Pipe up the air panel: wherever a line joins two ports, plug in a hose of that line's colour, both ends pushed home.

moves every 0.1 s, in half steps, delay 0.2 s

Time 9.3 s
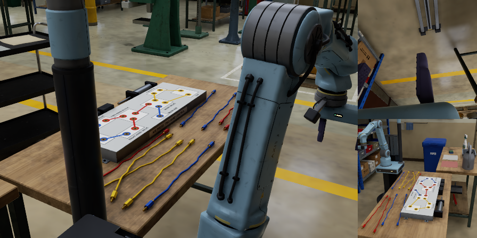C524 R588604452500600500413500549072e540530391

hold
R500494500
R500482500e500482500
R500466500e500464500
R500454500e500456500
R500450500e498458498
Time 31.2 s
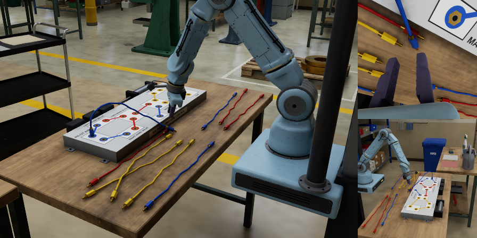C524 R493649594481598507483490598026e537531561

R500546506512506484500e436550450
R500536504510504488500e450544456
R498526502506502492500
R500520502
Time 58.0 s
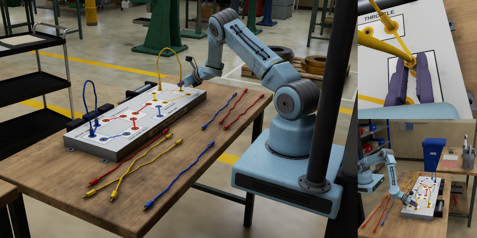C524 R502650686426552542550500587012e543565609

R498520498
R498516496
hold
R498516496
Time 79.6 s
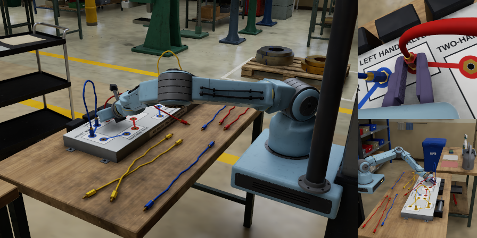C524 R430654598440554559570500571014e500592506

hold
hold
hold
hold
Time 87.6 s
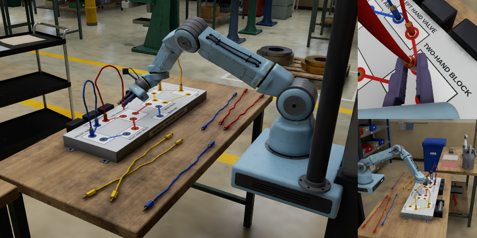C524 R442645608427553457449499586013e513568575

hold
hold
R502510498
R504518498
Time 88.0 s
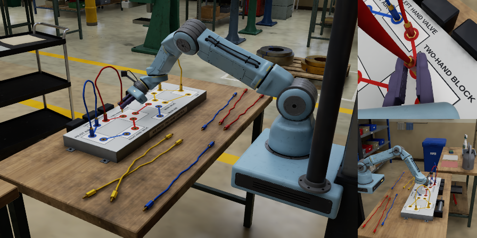C524 R441646608427553457450499586013e512570575

R504518498
R502514500
R500514500
R500516500
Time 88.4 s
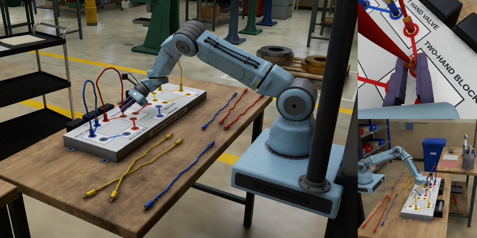C524 R442649607427553457449500586013e511571575

R500516500
R502518498
R502514498
hold
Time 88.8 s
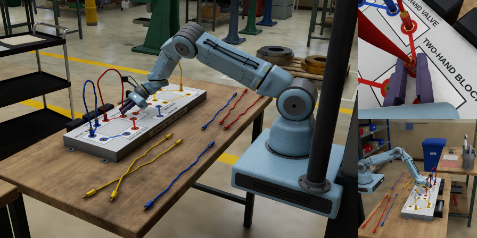C524 R442652607426552458450499586013e510574576

hold
R502518498
R502530498
R502538498
R500546498
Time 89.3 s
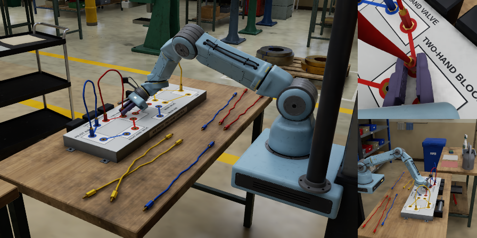C524 R442653607426552458450499586013e510574576

R500542498
R500540498
R500528498
R500516498
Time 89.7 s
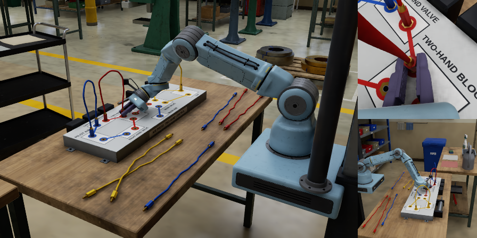C524 R442655607425551457450499586013e510576577

R500504498
R500496498
R502494498
R502492498
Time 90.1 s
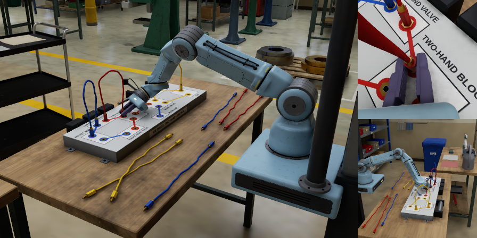C524 R442655607426552457450499586013e510575577

hold
hold
R502492498498498500512
hold
hold
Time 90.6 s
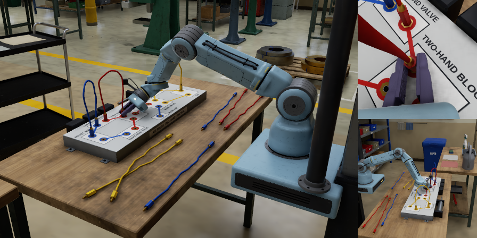C524 R442655607426553458450499586013e510575576

hold
R508486504
R518464512
R526454520502508496500e512462488
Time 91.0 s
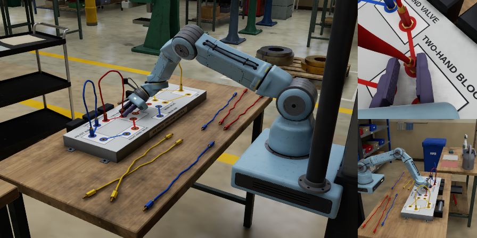C524 R442654607427553457450500586025e510575576

R528464522506522490500
R528472518506530486500
R534472520506532484500
R536476520506532484500
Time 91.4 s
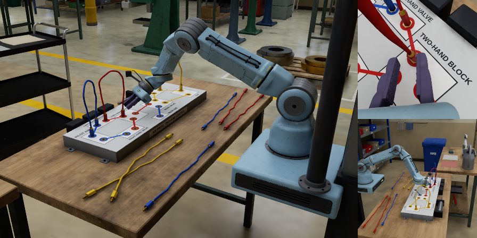C524 R447647611426556464456500590025e512567574

R536480518506534484500
R540484516504534484500
R542488514502534482500
R544490510502534482500
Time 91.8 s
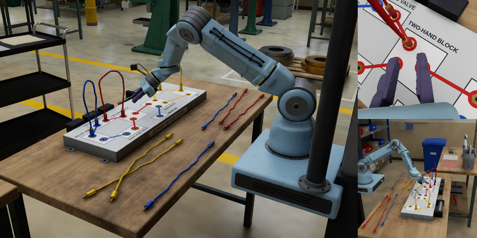C524 R455641615426566485480500598025e514557564

R546492506500534484500
R546494502498534484500
R546496500498534482500
R546498498498532482500
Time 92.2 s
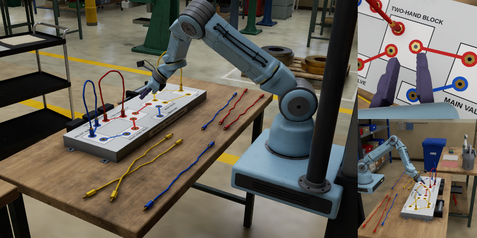C524 R465639617434575504506500600025e516550555

R546500498496532484500
R546502496496534484500e500492464
R546502494494534484500e498494464
R546504492492532484500
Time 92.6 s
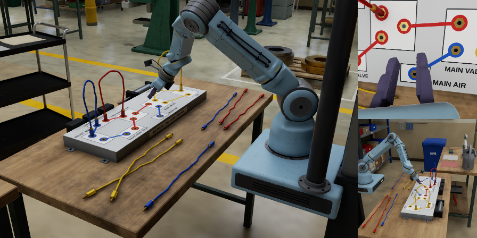C524 R475638617446583517531500595025e518546547

R548504494492534484500
R546504492492534486500
R546504492490534486500
R546504492488534486500
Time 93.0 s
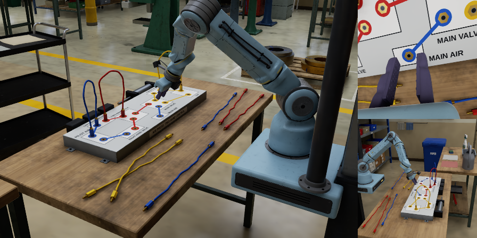C524 R487639615464590524557500582025e518544539

R546504492488534488500
R546504492488532488500
R546504490488532488500
R546506490486534490500e492512490
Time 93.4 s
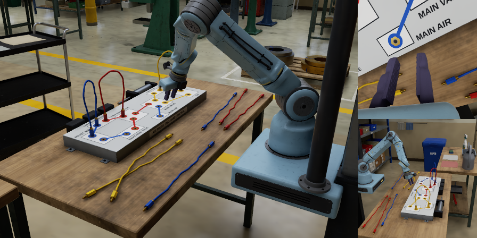C524 R496640614477594524574501567025e518545536

R546506492486534492500
R546506492486534492500
R546506492484534492500
R544508492484534494500
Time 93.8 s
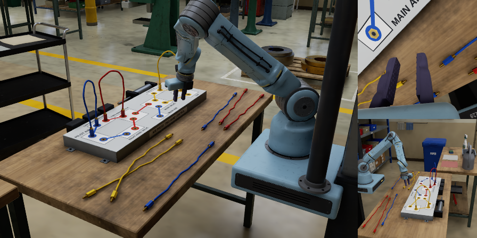C524 R506641611490598518588501547025e516546535

R544510492484534496500
R544512490484532496500
R544514490482532498500
R542518490482534498500
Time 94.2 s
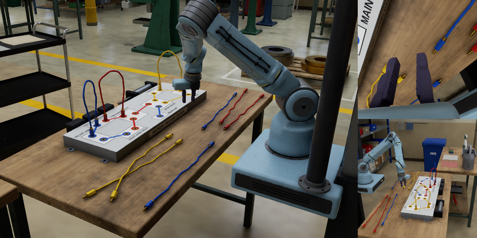C524 R517643609498600506598501519025e516547540

R540520492484534498500
R536522492484534500500
R530524494482534502500e498510542
R524524494482532504500
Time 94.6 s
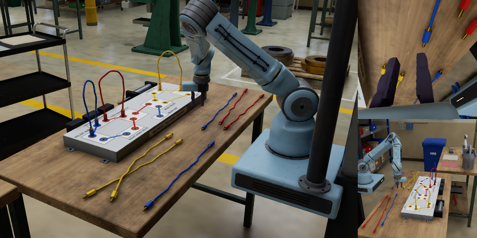C524 R525647607500600495600500497025e517547546

R518522494484532504500
R516520496484534504500
R516518496484534506500
R510512498488526506500
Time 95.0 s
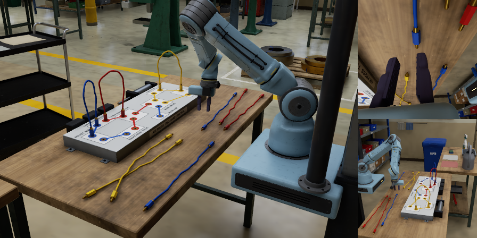C524 R531652606494598482596500472025e517549555

R504504498
hold
hold
hold
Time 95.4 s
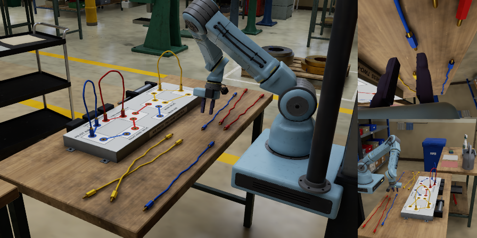C524 R533654605487596476589500455025e519549563

R498520494486500506500
R496540488474498512500
R496544490470496514500
R496536488470496514500e506540568
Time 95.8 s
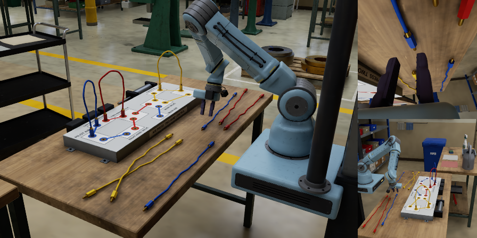C524 R532657604484594469589500455025e519550565

R496528490478498510500
R496524492488500506500
R498520494
R500516496
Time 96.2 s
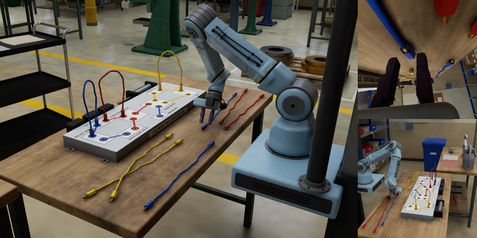C524 R531665602478585452590500457025e520558579

R500512498
R498508498
hold
hold
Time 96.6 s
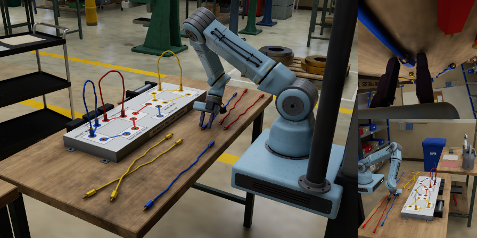C524 R531668601477584452590500457025e520561581

R500502500500500500475
hold
hold
hold
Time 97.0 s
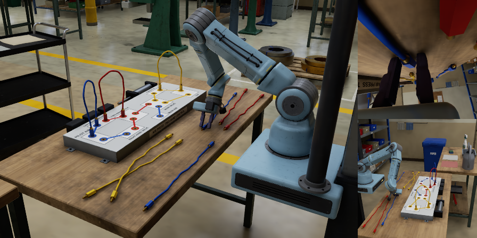C524 R531668601477584452590500457017e520562581

hold
hold
hold
hold
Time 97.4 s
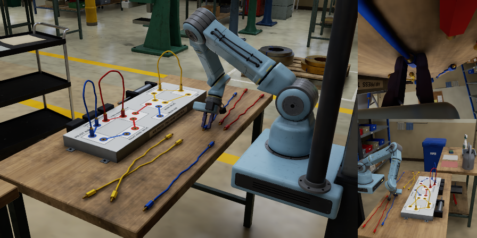C524 R531668601477584452590500457014e520562581

R500484498504500504500
R498466498510502510500
R492456494520502518500
R484458488526502522500
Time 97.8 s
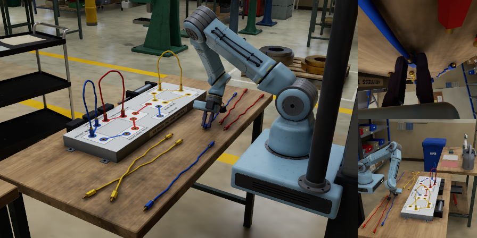C524 R531665601473585455590505457014e521557580

R470462476528498524500e512448448
R460466470528492524500e506456442
R452470468528488522500e504464440
R448474472528486520500
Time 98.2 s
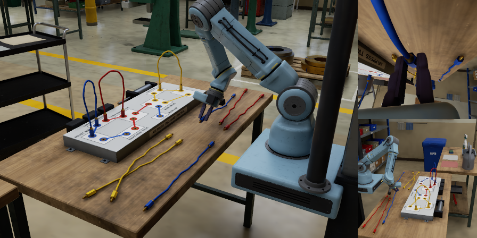C524 R526657597460587470588526460014e524548572

R444480476528484518500
R442482480528482518500
R440482480528480518500
R440480476528480516500
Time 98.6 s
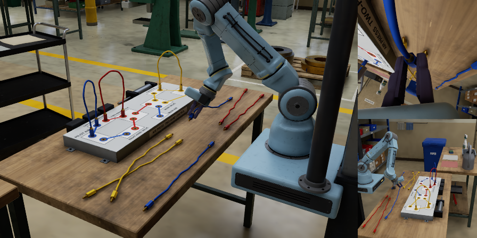C524 R514652591450585483586546478014e525541559

R440478472530480514500
R440478472530480514500e494496434
R440478468528480514500e496498432
R440476462530480514500e500498430
